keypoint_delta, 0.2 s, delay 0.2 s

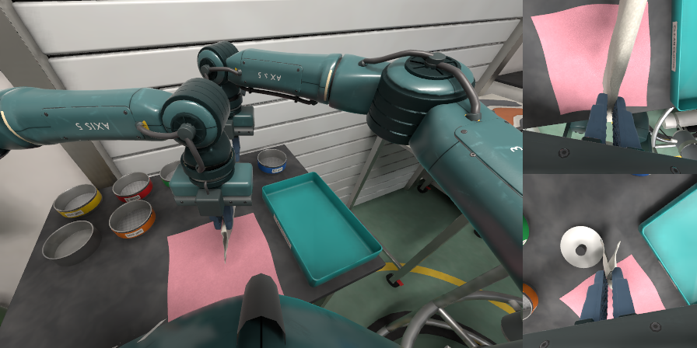R -70 313 400, 2 100 1, 100 -1 -3, 8. L -68 314 210, 1 100 0, 100 -1 -1, 9. Base. Head 0 43. Camera 491, 0 68 73, 100 0 0

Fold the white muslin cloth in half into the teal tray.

R534515488510500497500499507 L591519489501500511512501499 B500500500 E500499
